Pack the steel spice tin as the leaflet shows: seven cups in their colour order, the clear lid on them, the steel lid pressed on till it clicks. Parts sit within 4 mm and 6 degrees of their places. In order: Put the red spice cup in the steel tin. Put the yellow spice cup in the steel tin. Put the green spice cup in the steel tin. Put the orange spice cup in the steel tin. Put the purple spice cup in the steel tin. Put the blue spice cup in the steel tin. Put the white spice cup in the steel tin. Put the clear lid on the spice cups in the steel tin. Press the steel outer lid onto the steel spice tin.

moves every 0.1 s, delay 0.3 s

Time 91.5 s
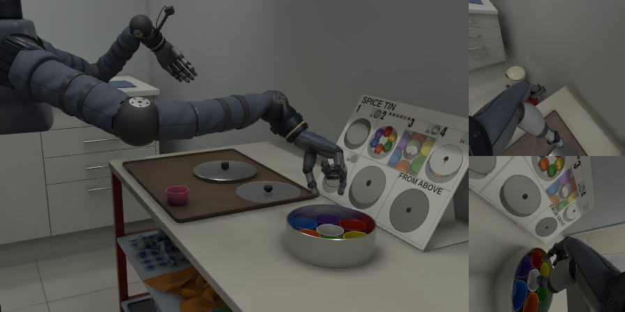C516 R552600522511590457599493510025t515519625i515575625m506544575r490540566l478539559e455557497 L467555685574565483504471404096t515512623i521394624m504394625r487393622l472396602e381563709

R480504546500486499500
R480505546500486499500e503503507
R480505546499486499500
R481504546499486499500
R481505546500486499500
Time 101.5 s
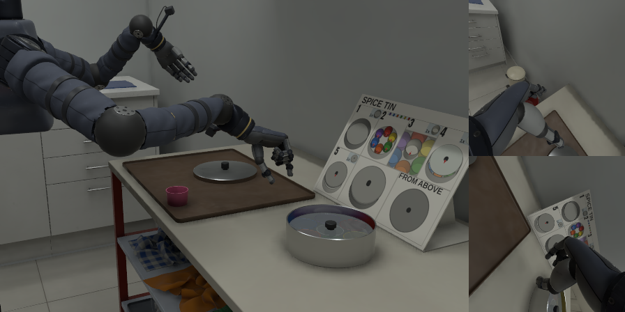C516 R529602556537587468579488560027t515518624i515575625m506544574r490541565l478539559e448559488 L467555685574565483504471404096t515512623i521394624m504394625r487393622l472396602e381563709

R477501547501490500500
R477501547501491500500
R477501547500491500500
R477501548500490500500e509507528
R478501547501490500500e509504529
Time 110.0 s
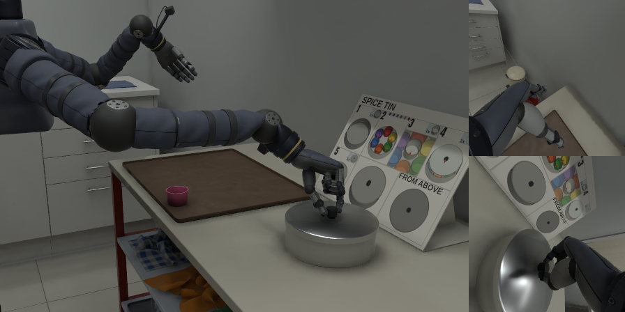C516 R553606506522588459595489528008t515530624i515561625m507545563r490543556l478542551e447556485 L467555685574565483504471405096t515512623i521394624m504394625r487393622l472396602e381563709

R500502499
R499504500
R499506500
R499508500
R498510500
R498512500
R498514499
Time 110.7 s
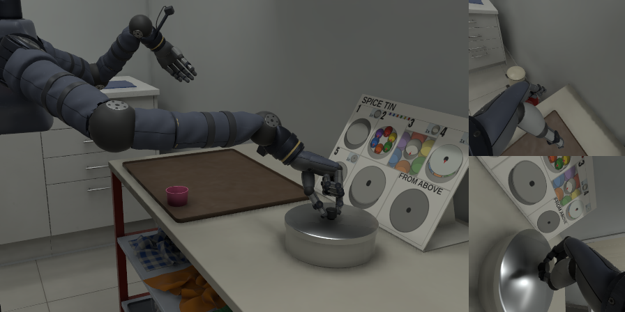C516 R552606506522588459595489528008t515530624i515562625m507545563r490543556l478542551e447556485 L467555685574565483504470405096t515512623i521394624m504394625r487393622l472396602e381563709

R498516500
R498518499t507537482i509460478
R498519499
R498520499
R498522499
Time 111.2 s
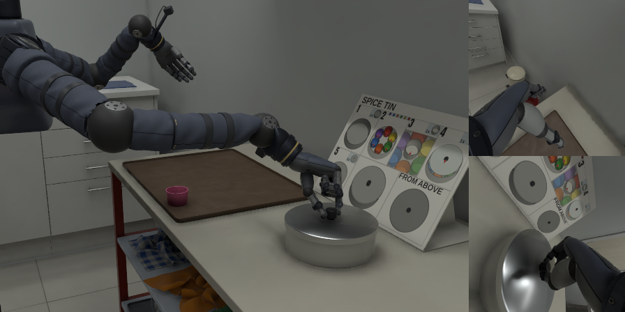C516 R552607506523588459595487527007t513533623i515564626m507545563r490543556l478542551e446557485 L466555685574565483503470405096t515512623i521394624m504394625r487393622l472396602e381563709

R498523499
R504502498500500501500 B500500500
R504501498500500502500
Rt509534483i509458478
R500503499
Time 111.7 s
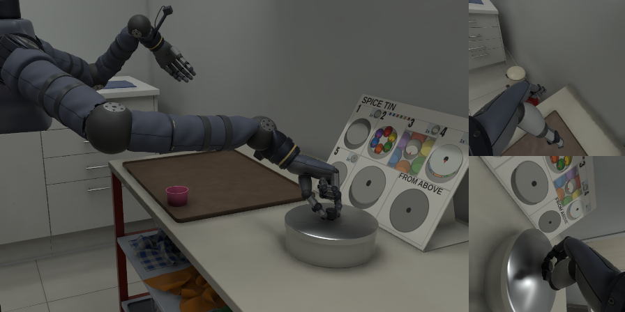C516 R551608507524588459595487527005t510536622i515566626m507545563r490543556l478542551e446558485 L466555686574564483503470405096t515512623i521394624m504394625r487393622l472396602e381563709

hold
hold
R500499499500499501500
R500495499
hold
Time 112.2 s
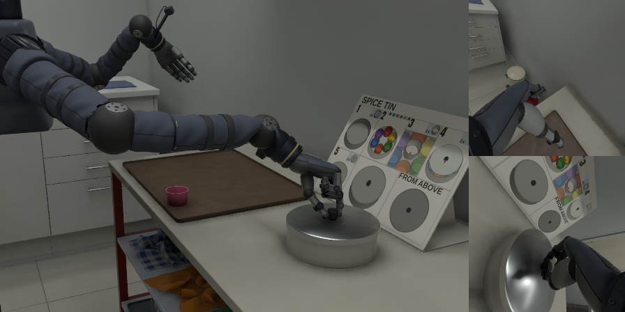C516 R552608506523588459595488527006t511535622i515566626m507545563r490543556l478542551e446557485 L467555685574565483504470405096t515512623i521394624m504394625r487393622l472396602e381563709

Rt507534483
hold
hold
hold
R500497501t503519493i504477492
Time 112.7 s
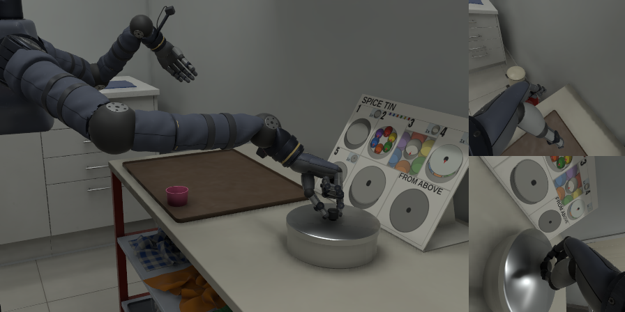C516 R552607506522588459595489528006t512535622i515566626m507545563r490543556l478542551e446557484 L467555685574565483504471404096t515512623i521394624m504394625r487393622l472396602e381563709

R499498501t501500500i500500501
Rt500499500i499502500
Rt500498500i499503500
Rt500497500i500503499
R500499500t500491500i500507499m500499503r500499502l500499501
R500491500t502483501i500514499m500499507r500500504l500500503
R499479500t502476501i500520499m500498507r500499504l501498505
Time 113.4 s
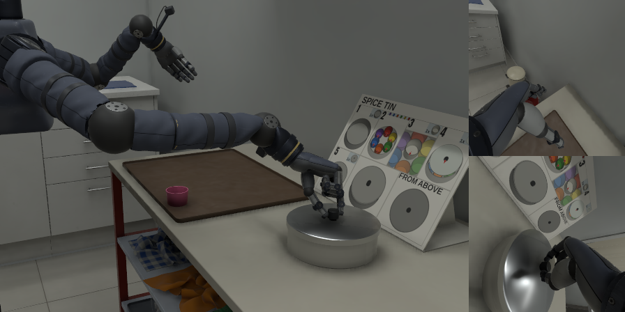C516 R552606506523588459595488528010t512532623i515569626m507545563r490543556l478542551e446557484 L467555685574565483504471405096t515512623i521394624m504394625r487393622l472396602e381563709

R497465500t502481501i500514500m499499507r500497504l500499503
R494457500501500500500r500497504l501498504
R483457503503497498500t501496500m500501503r500499504
R470460504504495495500r500501503l501499503
R461468504505494493500t501499500m500500501r500500502
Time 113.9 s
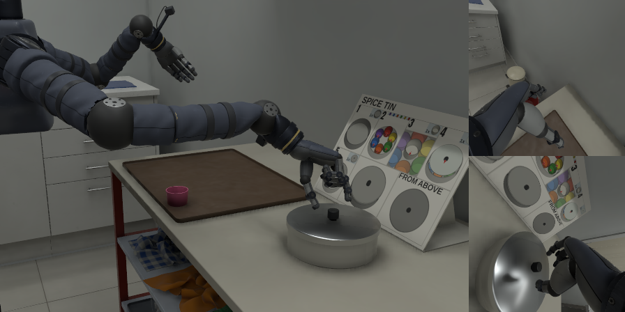C516 R552598506523588459595488528042t514509624i515588625m507543571r490542561l478540555e446554483 L467555685574565483504471404096t515512623i521394624m504394625r487393622l472396602e381563709

R459475505506493493500m500500501r500500502
R466482505505494494500l500500501
R475488504504495496500
R487495503
R496499501
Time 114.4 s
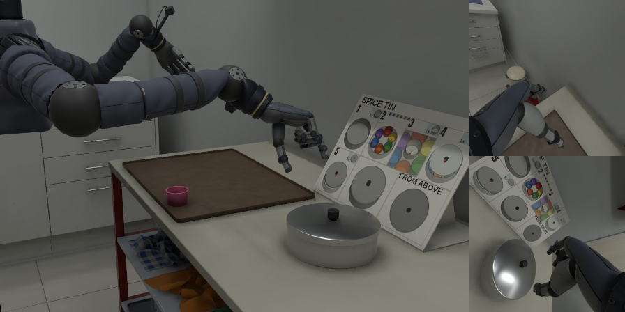C516 R536578509535588468591477535047t515504624i515589625m506544574r490540565l479539559e433544468 L467555685574565483503471404096t515512623i521394624m504394625r487393622l472396602e381563709

hold
hold
hold
R500499500
hold
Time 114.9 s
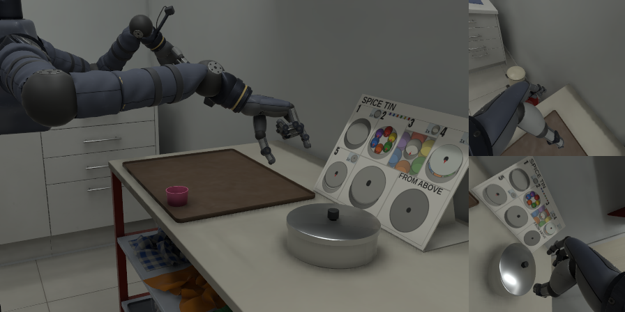C516 R530574510539588473588472538048t515504624i515589626m506544574r490540566l479539560e426539464 L467555685574565483504471405096t515512623i521394624m504394625r487393622l472396602e381563709

hold
hold
hold
hold
hold
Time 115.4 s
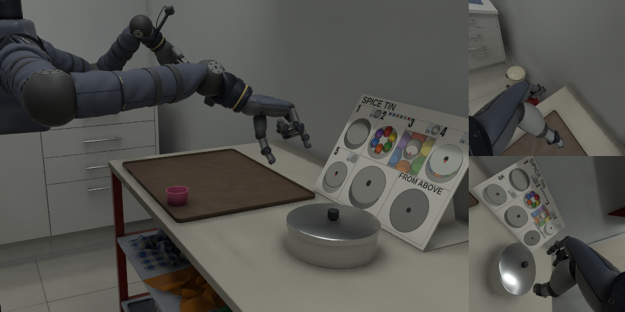C516 R530574510539588473588472538048t515504624i515589626m506544574r490540566l479539560e426539464 L467555685574565483504471404096t515512623i521394624m504394625r487393622l472396602e381563709

hold
hold
hold
hold
hold
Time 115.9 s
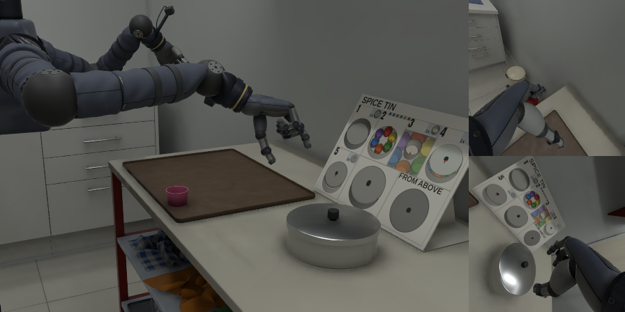C516 R530574510539588473588472538048t515504624i515589626m506544574r490540566l479539560e426539464 L467555685574565483504471405096t515512623i521394624m504394625r487393622l472396602e381563709

done
